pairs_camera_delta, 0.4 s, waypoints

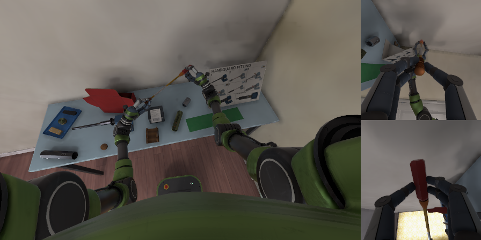R 45 -323 878, -71 -60 35, 3 48 88, 19, tips 0 -18 144, 12 18 146, -12 18 146. L -192 -111 784, 69 -65 31, -5 -47 -88, 3, tips 0 12 144, 12 -12 146, -12 -5 145. Base. Camera 961, 0 -47 -88

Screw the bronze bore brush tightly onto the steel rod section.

R: position x=+0 y=+1 z=+0 rotation rx=-0.8 ry=-0.5 rz=-0.3 grip=-15 thumb thumb_x=+0 thumb_y=+27 thumb_z=-13 index index_x=+0 index_y=-23 index_z=-10 middle middle_x=+0 middle_y=-26 middle_z=-12 | L: position x=+2 y=+1 z=+0 rotation rx=+40.4 ry=-37.0 rz=+18.0 grip=-3 thumb thumb_x=+0 thumb_y=-17 thumb_z=-8 index index_x=+0 index_y=+17 index_z=-7 middle middle_x=+0 middle_y=+10 middle_z=-5 | base forward=+0 left=+0 turn_left=+0.0
